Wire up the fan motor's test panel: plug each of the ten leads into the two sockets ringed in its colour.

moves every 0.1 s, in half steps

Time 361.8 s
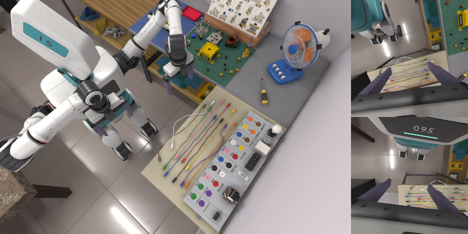C567 R421690324500600500574500567128e363636279 L490694374500600500574500567128e481643447

hold
B499500503
B497500512
B493500524
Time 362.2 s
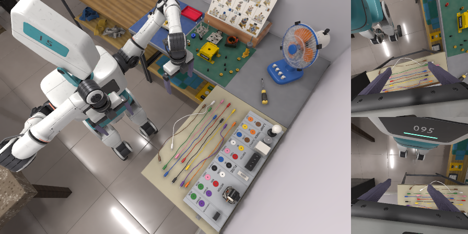C567 R422690325500600500573500569128e364636279 L490694378500600500573500569128e480643449

L500500503 B489500536
R500500503 B486499547
B484499556
L499500501 B482499564
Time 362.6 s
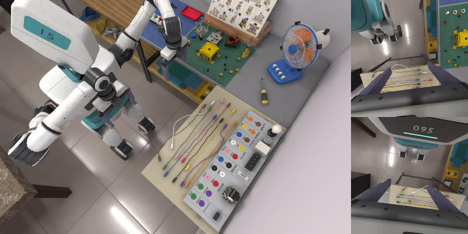C567 R426690338500600500561500579128e374636283 L485694400500600500562500579128e466643467

B480499570
L500500503 B479498574
R499498501 B479498576
B479499576
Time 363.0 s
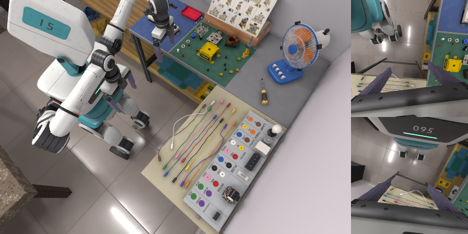C567 R427690358500600500542500591128e389636292 L471694431500600500542500591128e438643492

B479499574
B480499571
B481499565
B484499557
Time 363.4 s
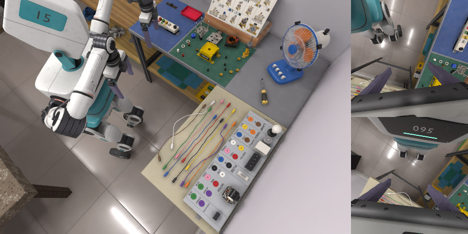C567 R425690376500600500522500598128e402636304 L452694457500600499522500597128e406643510

B486499548
B489499538
L500500497 B493500527
B496500515
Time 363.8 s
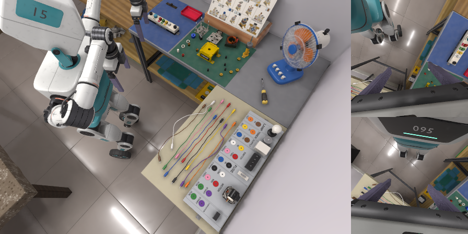C567 R422690384500600500512500599128e408636311 L440694467500600500512500599128e387643516

R503502497 L504500498 B501500506
B511500507
B525500516
B538501527
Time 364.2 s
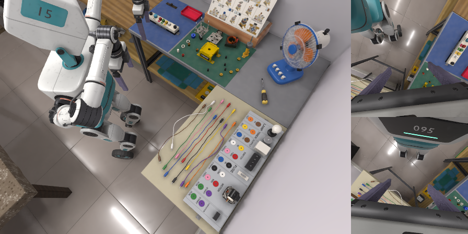C567 R429690386500600500508500600128e415636312 L445693470500600500508500600128e388643516

B548502535
L501502501 B556502540
B560502544
R501500501 B561503545
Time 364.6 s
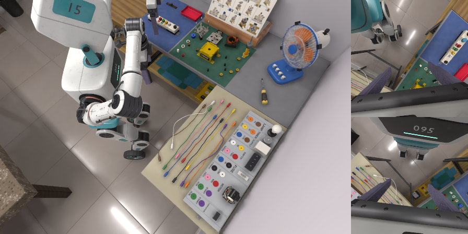C567 R455690395500600500496500600128e448636320 L460694480500600500496500600128e396643519

B560503543
B555502540
B547501534
B536501527
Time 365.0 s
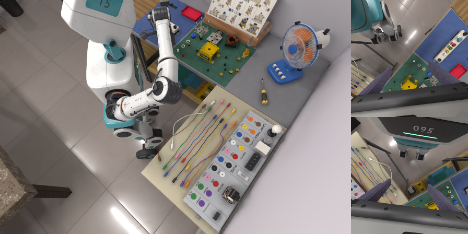C567 R477690406500600500484500599128e480636331 L473694491500600500484500599128e405643523

B524501518
B510500508
L497498497 B502500497
B501500485
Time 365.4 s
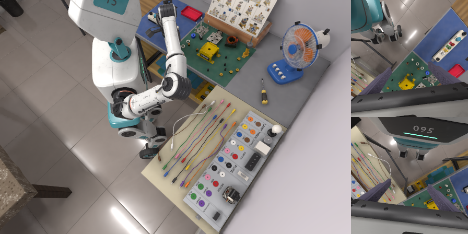C567 R481690408500600500483500599128e489636335 L475694493500600500483500599128e408643524

B504500474
R504502498 L506502500 B507500463
B509500453
B510499443
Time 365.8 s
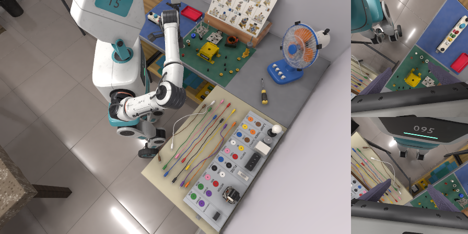C567 R485690399500600500495500600128e484636326 L490694484500600500495500600128e424643523

B511499436
L501500499 B512499430
B513499426
B514499424
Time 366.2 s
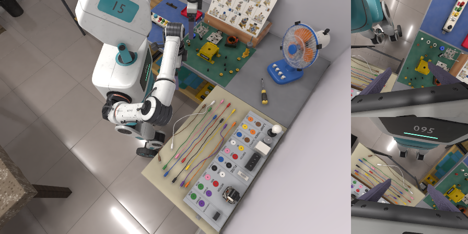C567 R489690382500600500517500599128e473636312 L512694464500600500517500599128e455643517

R500500497 B513499423
B513499424
B512499428
B512500433
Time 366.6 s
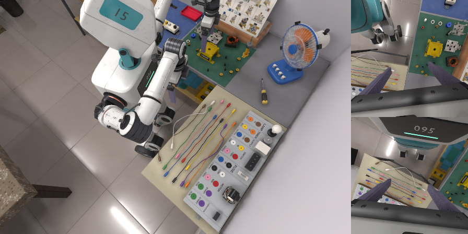C567 R489690363500600500539500592128e457636299 L530694438500600500539500592128e487642502

B510500439
B509500446
B507499456
R500500503 B506499467
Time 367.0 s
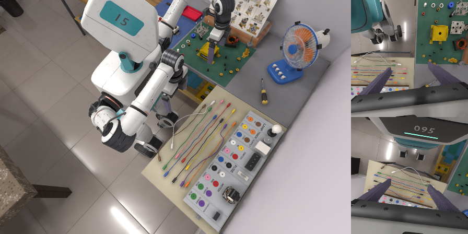C567 R486690351500600500552500585128e444636292 L538694419500600500552500585128e508642488

L500500503 B504500478
B502500489
L499500504
hold
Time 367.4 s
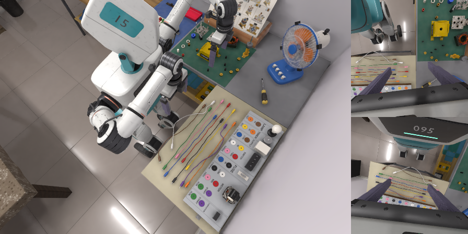C567 R486690350500600500555500584128e441636291 L540694416500600500555500584128e512643484

L500500500
hold
hold
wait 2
L500502503500498500500
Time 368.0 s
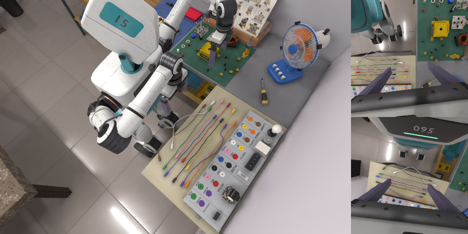C567 R486690350500600500555500584128e441636291 L540694416500600500555500584128e512643484

L503504508499496501500
L506506517497492503500
L509510522497488506500e495516517
L510516528496484507500e494520521
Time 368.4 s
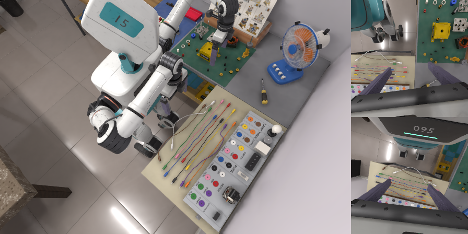C567 R486690350500600500555500584128e441636291 L541695419497600498550503587128e512646487

L508520532495480509500e494530527
L507528537495478512500e494538530
L507536539493476513500e496546531
L506542538494476516500e497554533
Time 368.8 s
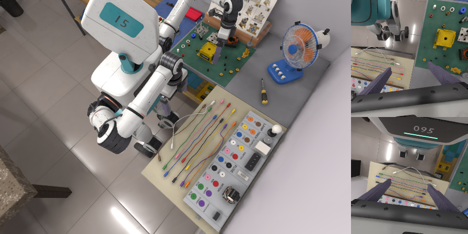C567 R486690350500600500555500584128e441636291 L543701427490599492534511593128e511654493

L502550537494476519500e498558528
L497558530494476521500e502566524
L492564523494478524500e504568520
L485572513494480527500e505574515
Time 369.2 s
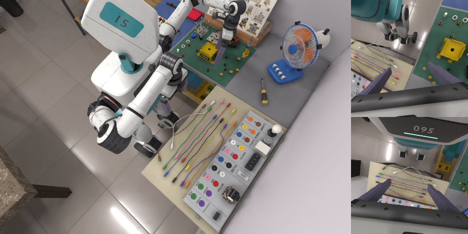C567 R486690350500600500555500584128e441636291 L542714433476596484514520597128e511669499

L480576501494484530500e514584505
L474578487496488531500e518586495
L468580476498492531500e523584486
L466580463503494530500e524588476
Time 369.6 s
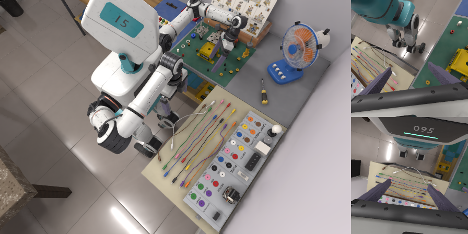C567 R486690350500600500555500584128e441636291 L537731431456587477499525597128e515688498

L472574447505494527500e534584460
L489572435514486521500e540576447
L509564422522476512500e547564434
L517558410528472504500e551548424
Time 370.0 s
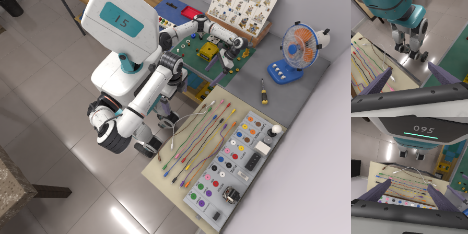C567 R486690350500600500555500584128e441636291 L534746417445581480485514598128e523705487

L520550404531474499500e550536416
L520542402531476493500e550520410
L519536403532478486500e547506407
L520526407533480479500e543492406
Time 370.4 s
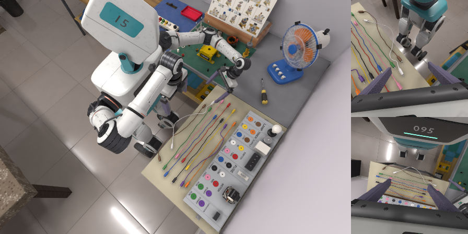C567 R486690350500600500555500584128e441636291 L538756396451587491468491594128e535710466

L523516413530480473500e539480405
L528508420528480469500e532472410
L531502428527480465500e526462413
L534494433522482461500e521454418
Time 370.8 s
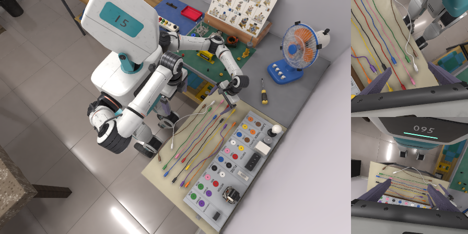C567 R486690350500600500555500584128e441636291 L544758378471596507451479585128e542704445

L537486442519482458500e514450426
L539480449517484458500e507452433
L539476454512484460500e503450438
L539474460508486461500e499454448
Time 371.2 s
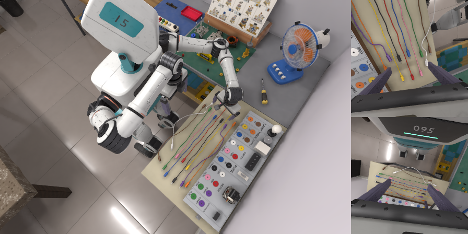C567 R486690350500600500555500584128e441636291 L552754366500598518435486575128e544693429

L538472467506488464500e497458459
L531472472504490469500e496460461
L526474478502490474500e495466471
L521478484502494480500
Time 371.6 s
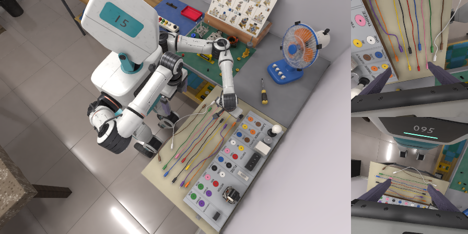C567 R486690349500600500555500584128e441636291 L559748360522595523427500569128e543684420

L515486489501496487500
L508492494500498492500
hold
L500500500500500500500
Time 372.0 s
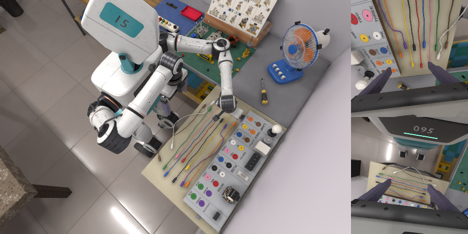C567 R486690350500600500555500584128e441636291 L561746359528593523426505567128e542683418

hold
hold
R501508490497504500460 L500502500500500500460e500494500
R503518479496512499460 L501504499501500499460e498488496
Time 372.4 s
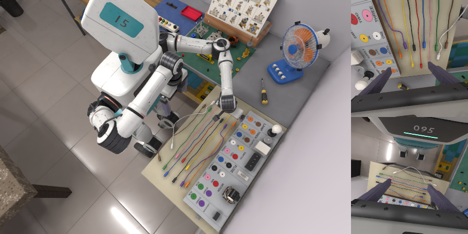C567 R486690349500600499556501583128e440636291 L561746359528593524426505567128e542682418

R506530464493520499460 L503506497503500500460e497486489
R506540449490524499460 L504508493504500498500e495492485
R510550436487530499460 L507510493503500497460e495494485
R511556426486534498460 L507512493503500497460e497502486
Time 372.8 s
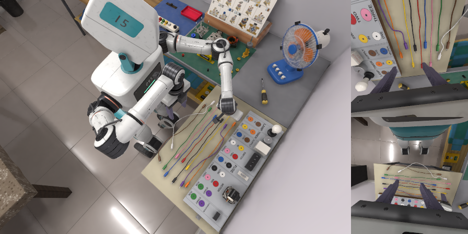C567 R487699338500600492570506571064e438638287 L562748357529592526426504567082e541680415

R512560416484536496460 L507512493504498498460
R513566409484538496473 L507512490506498497460
R514570402483540498500 L508514488506500497476
R516568400481542497500 L509512490506500497500
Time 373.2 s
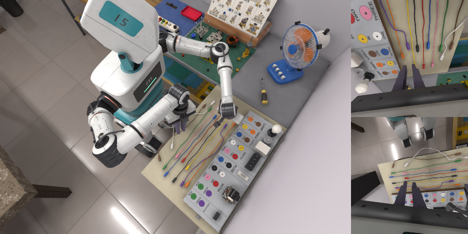C567 R490713318497598481587512547018e436642281 L564751355530591530426503567018e540682410

R514568402481542497500 L508512491506500497500
R513568403481542497500 L507512490506500497500
R513570403481542497500e510526493 L509512490506500497500
R514572405481542497500e514528497 L509514490504500496500
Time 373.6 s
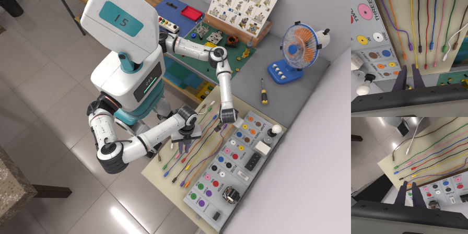C567 R493729297491595469598514515018e437649278 L566754353532588534425502567018e538684405

R515570407481542497500 L508514491504498496500
R512570413481544497500 L508514491507498495500
R511570420479544497500 L507516490507500495500
R511570429479544497500 L505520491506500497500
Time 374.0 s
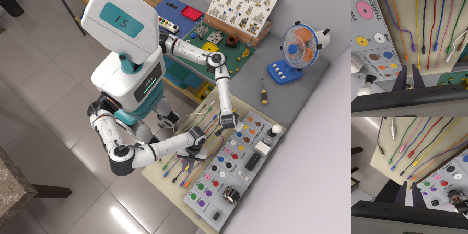C567 R495744278480590461597512480018e443657278 L567757351535586538425501566018e535686399

R509568440480544495500 L505522494506500497500
R506564452480544495500 L504522496506500497500
R504558466481542497500e534562510 L503522497506498497500
R503552481484538496500 L503522497504498496500
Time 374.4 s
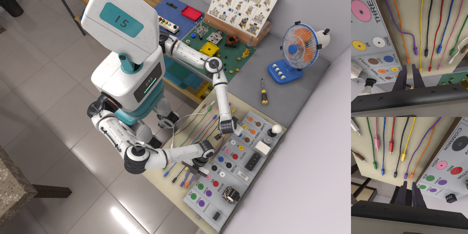C567 R496759267468584457585505447018e452669280 L568762350536583542424500565018e532690394

R501538490489526498500 L501516499503500497500
R500522497491516498500 L501510501
L500504500501500499500
hold
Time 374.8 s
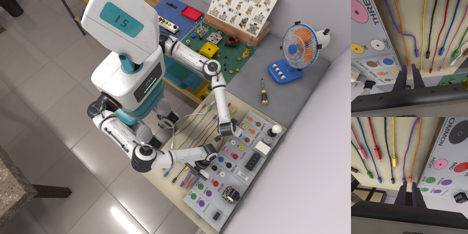C567 R496764265463582456576500435018e456675282 L569764350537582543424500565018e531691393

hold
hold
R499508499 L503508503
R497518497 L504518504
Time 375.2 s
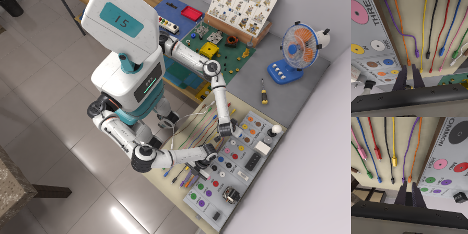C567 R496765265463582456576500436018e456675282 L569765350538582543424500565018e530692393

R497524497500502500500 L506524505
R498524496 L504524504
R499520499 L502520504
R499516499 L500516500
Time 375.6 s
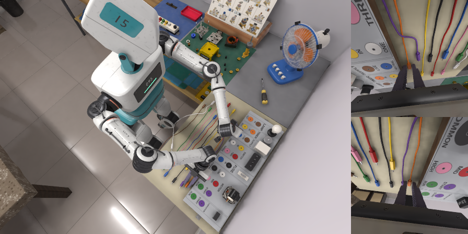C567 R496770265463582456576500435018e456678282 L570770351537582544424500565018e530694393

L500510500
R500504500
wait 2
R500500500500500500482 L500500500500500500482
hold
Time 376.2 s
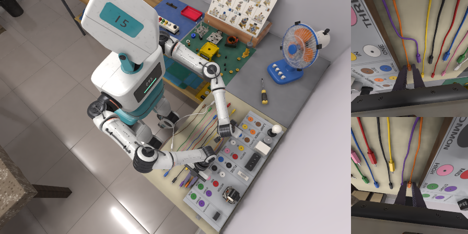C567 R496771265463582456576500435018e456679282 L570771351538582543424500565018e530695393

hold
hold
hold
hold
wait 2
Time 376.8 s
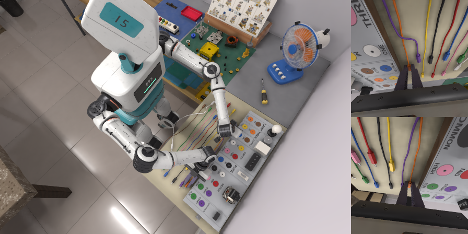C567 R496771265463582456576500435012e456679282 L570771351538582543424500565012e530695393

R500488500501498499500 L500496500499500501500
R501472501503498497500 L500492500496500502500
R506452508507500493500 L500482500490498502500
R512436516511500485500 L503476500483496504500
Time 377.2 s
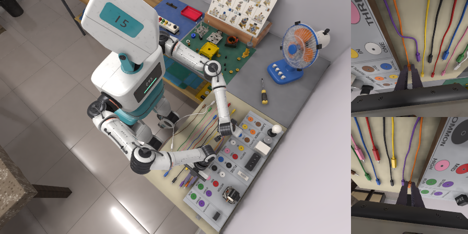C567 R496765265466584458577499436012e454675280 L570769351537584541424502565012e532693395

R527428533513500480500 L501470501475496507500
R542432552519498477500 L503464503469494507500
R558450570522498474500 L504460504465494509500
R570472583523496469500 L505458507461494510500
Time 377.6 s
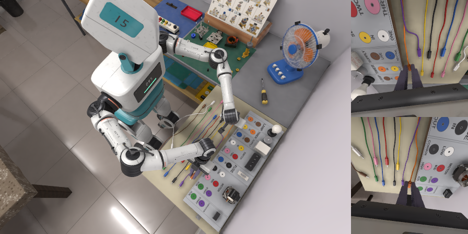C567 R505751276482594469577494436012e448666277 L570762351531592522421512560012e540688410

R577486590521496468500 L508460512459496509500
R580492593523494467500e506498505 L512464516459498509500
R580496593521490465500 L516468518458500507500
R580498590518490462500 L519470520458500505500
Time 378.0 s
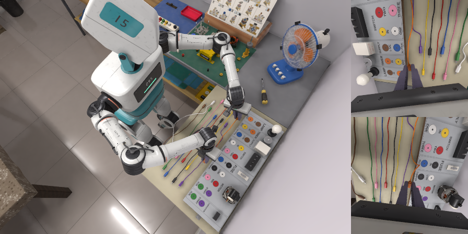C567 R522749296507599484577484438012e449666279 L573753355525597492419525553012e545686434

R582498591517488461500 L524476522458502502500
R583498590515486460500 L526482519456504500500
R584500588514486458500 L529488513455504499500
R586500587512486457500 L531492507453502498500
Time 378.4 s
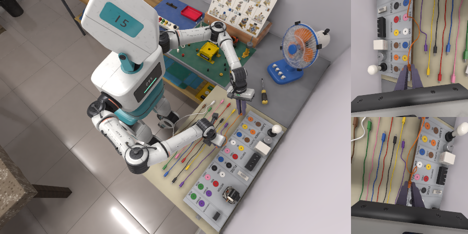C567 R541749315537593497576468443012e452670280 L578749359524589461420541544012e542690458

R587500583511490456500e525524517 L533498503453500495500
R590502580512492457500e529532521 L532504497453498498500
R594502573518498460500e529542524 L531506493453492503500
R599502564525504464500 L531508493455486510500e482520532
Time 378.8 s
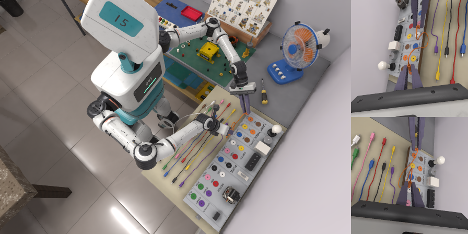C567 R560749333563577509566452442012e459676285 L585749358526570433419553525012e536696471

R597502548531512472500 L528510493461480519500e488518516
R595498533537518480500 L524510495466476528500
R587500512542520487500 L517514496473474535500
R578502495544522494500 L515514498479474538500
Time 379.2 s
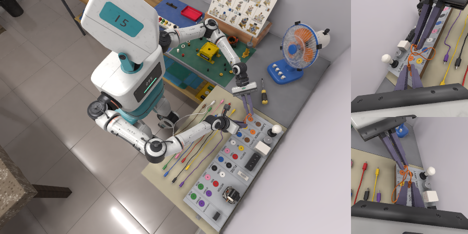C567 R581748341576562520552461424012e465689293 L590752357526556421408539497012e534700473

R566506482545524501500 L513514498482474540500
R553512475545526504500 L511514500485474540500
R537526474541524508500 L510514501490474537500
R522536479533520511500 L508514500497478533500
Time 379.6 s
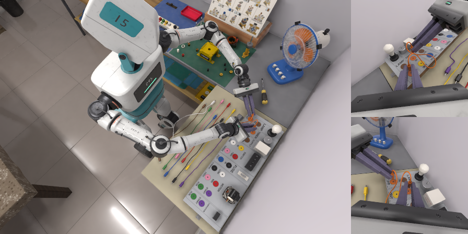C567 R592751337578557526537491407012e468699300 L593755357525555420404509475012e534702472

R511532488519512506500 L506510500501488520500
R504522496506504503500 L503508500
R500512497
hold
